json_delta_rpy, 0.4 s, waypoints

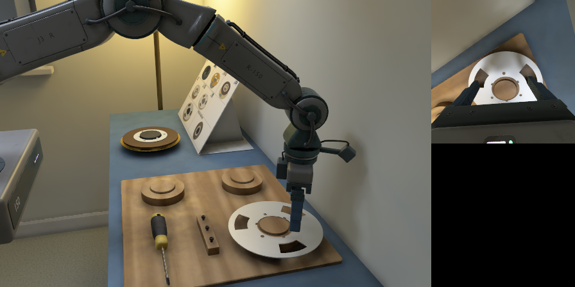R 709 -121 878, 0 0 -100, -44 -90 0, 104. Base. Camera 379 -727 1320, 23 89 -40, 97 -25 0

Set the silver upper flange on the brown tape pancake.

{"arm": {"position": {"x": 2.7, "y": -6.0, "z": -2.2}, "rotation": {"roll": 0.1, "pitch": -0.4, "yaw": 0.7}}}
